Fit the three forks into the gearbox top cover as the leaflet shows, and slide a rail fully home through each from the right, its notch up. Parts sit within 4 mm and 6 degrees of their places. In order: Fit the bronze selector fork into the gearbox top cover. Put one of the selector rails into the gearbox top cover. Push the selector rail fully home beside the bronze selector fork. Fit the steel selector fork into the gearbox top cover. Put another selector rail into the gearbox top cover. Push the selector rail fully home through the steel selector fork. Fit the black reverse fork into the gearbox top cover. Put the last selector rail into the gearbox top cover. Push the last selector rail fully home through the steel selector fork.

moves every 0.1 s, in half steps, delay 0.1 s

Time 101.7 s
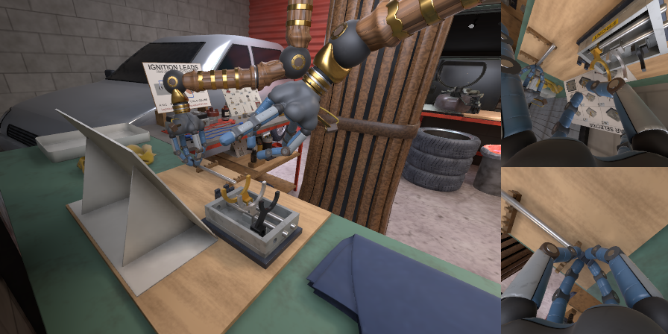C525 R448587448518598487436521574026t500479678i515499678m500524679r485500678e538499464 L505548380441580510561553441016t500518679i646500658m500482679r354500657e607443304

R500490500i468501477
R500478500r530500478
R499464494498502502500
R495452485493502505500
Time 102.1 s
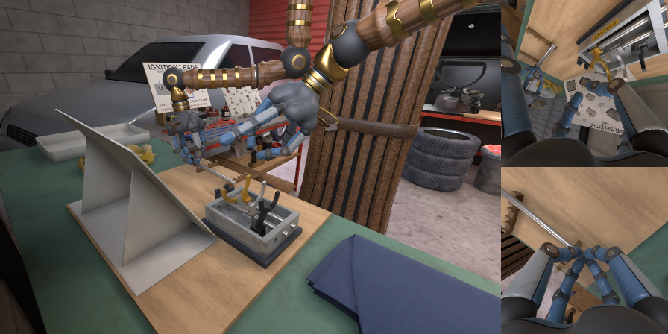C525 R448584448517598487436521574025t500478678i515499678m501523679r486500677e538499464 L505548380441580510561553441016t500518679i646500658m500482679r354500657e607443304

R487450463486500510500i469502478m498467479r528499480
R475462436475498516500
R465480416468496520500
R461496405463496526500
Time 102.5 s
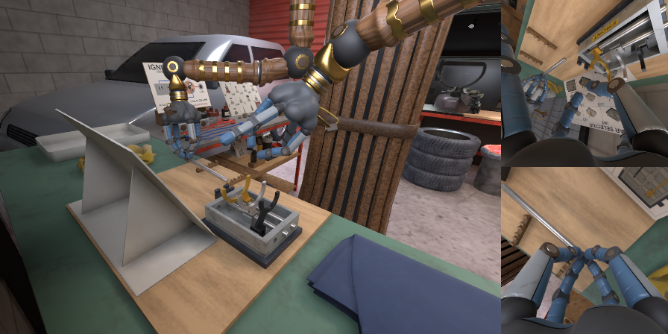C525 R443576437508596475433524571025t500478679i514499678m500523678r486500677e541499464 L505548380441580510561553441016t500518679i646500658m500482679r354500657e607443304

R462508407463498526500
R468518423467500522500
R477520447476500518500
R489518471486500510500
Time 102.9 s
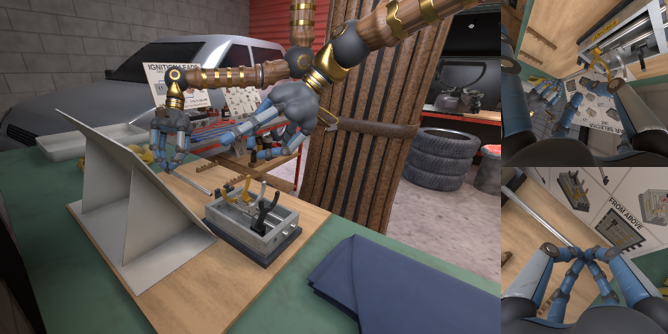C525 R434579417492588453428527563025t500478679i514499678m500523678r486500677e541499464 L505548380441580510561553441016t500518679i646500658m500482679r354500657e607443304

R498512489493500505500
R500504498
hold
Rt500524485i470503479m500467478r528499481
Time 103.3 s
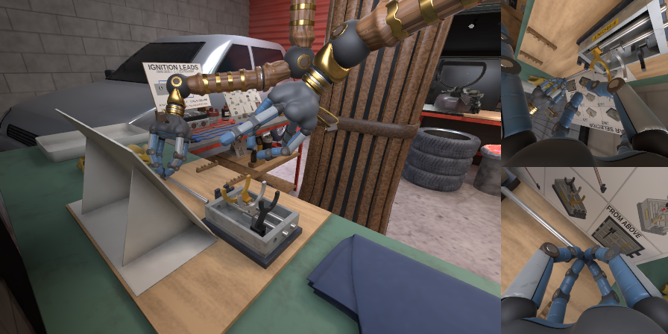C525 R433581414489586450426527562025t500478679i514499678m500523678r486500677e542499464 L505548380441580510561553441016t500518679i646500658m500482679r354500657e607443304

hold
R502496500496500497500
hold
hold
hold
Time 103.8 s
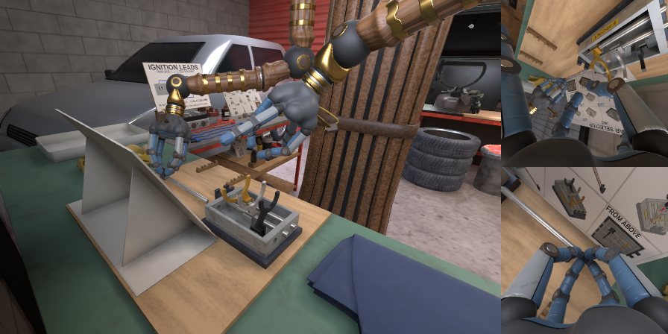C525 R432581414489585449427528562025t500478678i514499678m500523678r487500677e541499464 L505548380441580510561553441016t500518679i646500658m500482679r354500657e607443304

R511498498
R518498491
R523496484500500500500
R526496480e522498494
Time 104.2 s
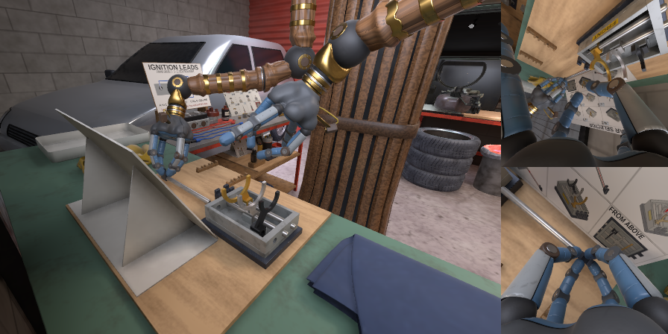C525 R434581413490585449427528562025t500478678i514499678m500523678r487500677e543499464 L505548380441580510561553441016t500518679i646500658m500482679r354500657e607443304

R526498480t500525484r527498481
R523498484
R517496487498500500500
R514496490
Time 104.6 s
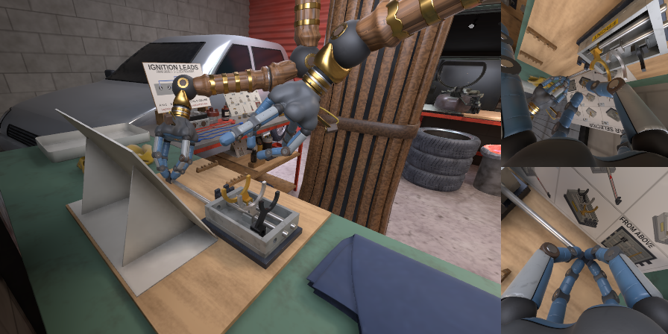C525 R439581409489586450427527562025t500479678i514499678m500523679r487500677e547499464 L505548380441580510561553441016t500518679i646500658m500482679r354500657e607443304

R514498490
hold
hold
R506498499
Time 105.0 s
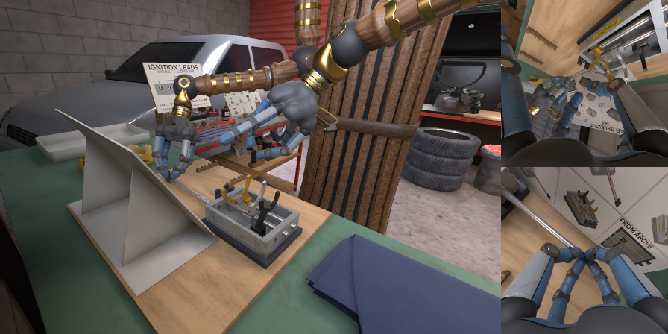C525 R439581409488586450427526563025t500480678i514500678m501525679r487502677e548499464 L504548380441580510561553441016t500518679i646500658m500482679r354500657e607443304

R499498506t501522485m499464477r526495482
R490496512
R483494517
R485494515
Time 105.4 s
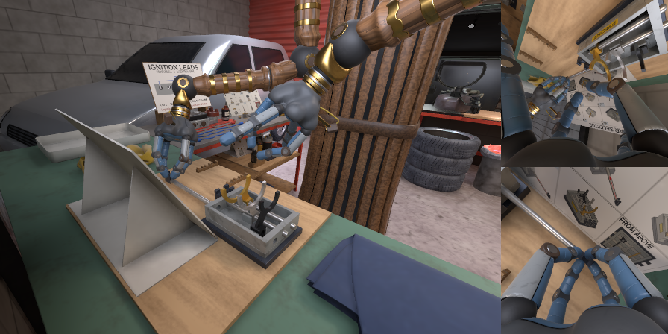C525 R438581409489586449426527562025t500479678i514499678m500523679r486500677e546499463 L505548380441580510561553441016t500518679i646500658m500482679r354500657e608443304

hold
hold
Rt501525484r526497482
hold
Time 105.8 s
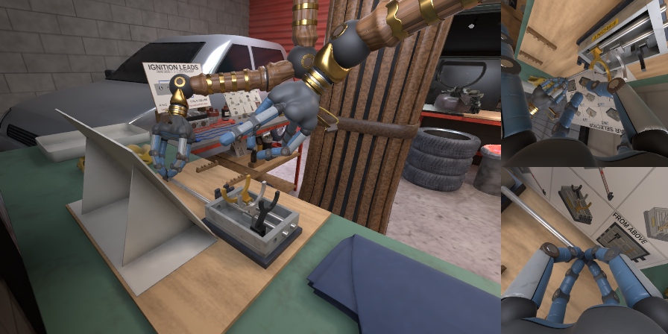C525 R436581411489585449426527562025t500479678i514499678m500523678r486500677e544499463 L505548380441580510561553441016t500518679i646500658m500482679r354500657e608443304

hold
hold
R507498497500500500500
R512498492
R517496487500500500500
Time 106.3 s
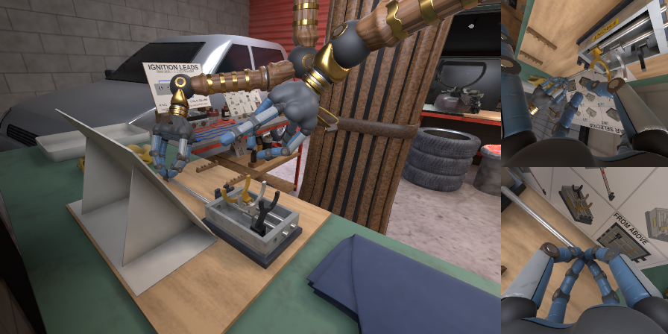C525 R436581411489586450426527562025t500479678i514499678m500523678r486500677e545499464 L505548380441580510561553441016t500518679i646500658m500482679r354500657e607443304

R517496485
R514496488
R514496492
R514498492t501524484i471503480m499465477r525496483
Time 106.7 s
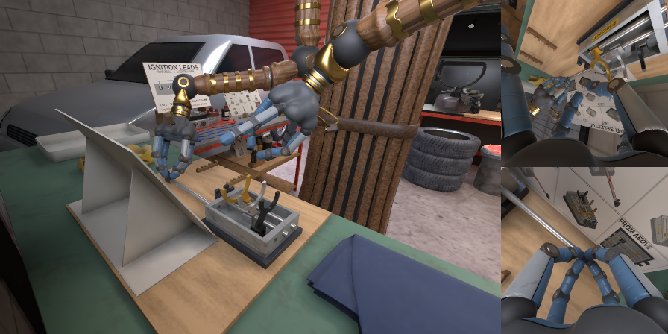C525 R438581409488586450426526563025t500479678i514500678m500524679r487501677e547499464 L505548380441580510561553441016t500518679i646500658m500482679r354500657e607443304

hold
hold
hold
R504498501
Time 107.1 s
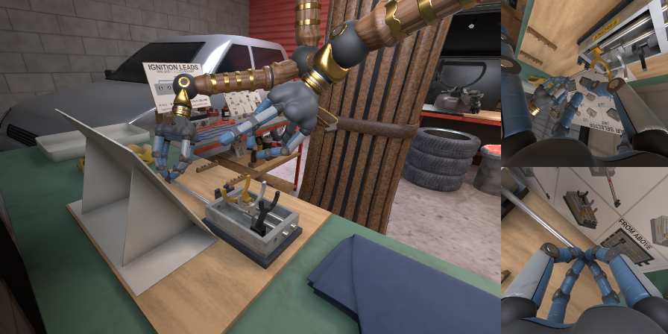C525 R439581409487586451426525563025t500480678i514500678m500524679r486501677e548499464 L504548380441580510561553441016t500518679i646500658m500482679r354500657e607443304

R497498507
R487498514
R482496519498500500500t501524484m499464476r525497484
R487496516
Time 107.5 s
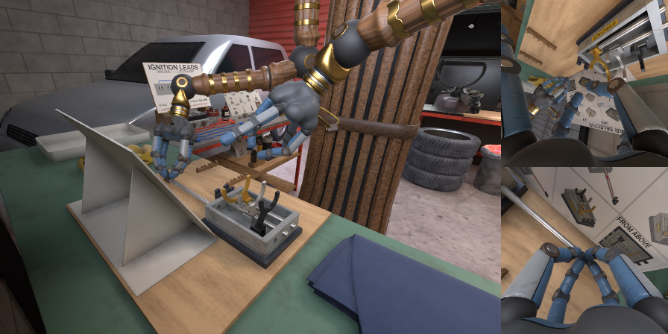C525 R437581410488586450426526562025t500479678i514500678m500524679r486500677e546499464 L505548380441580510561553441016t500518679i646500658m500482679r354500657e608443304

hold
R502496502
hold
hold
hold
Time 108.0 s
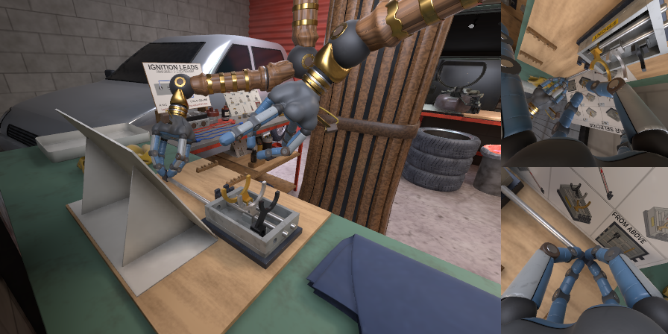C525 R435581412488586450426526562025t500479678i514500678m500524679r486500677e545499464 L505548380441580510561553441016t500518679i646500658m500482679r354500657e607443304

hold
R507498497500500500500
R514500492
R521498488
R521496486
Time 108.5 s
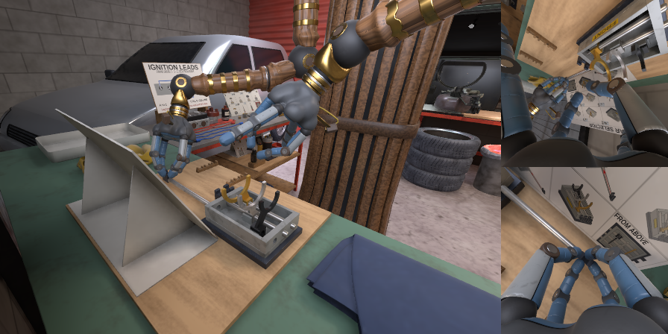C525 R436582411488586451426525562025t500479678i514500678m500524679r486500677e546499464 L505548380441580510561553441016t500518679i646500658m500482679r354500657e607443304

R517496487
R514498492
R514500492
R511498494498498498500
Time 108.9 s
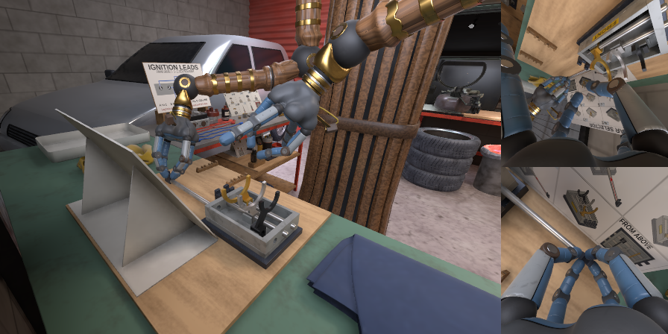C525 R439581409487586451426524563025t500480678i514500678m500524679r486501677e548498464 L505548380441580510561553441016t500518679i646500658m500482679r354500657e607443304

R511498494
hold
Rt501524484i471502481m499463475r524496484
R506498501
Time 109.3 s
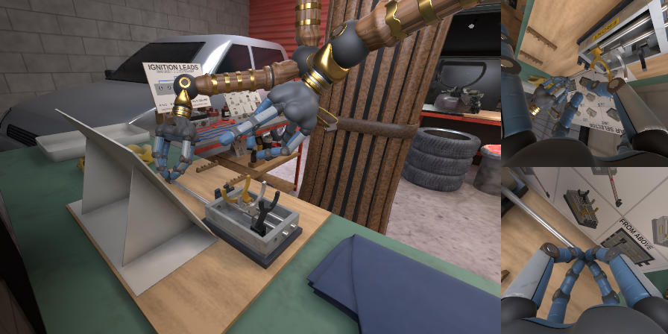C525 R439581409487586451426524563025t500480678i514500678m500524679r486501677e548498464 L504548380441580510561553441016t500518679i646500658m500482679r354500657e607443304

R497496506
R488496512
R482494519
R487494516
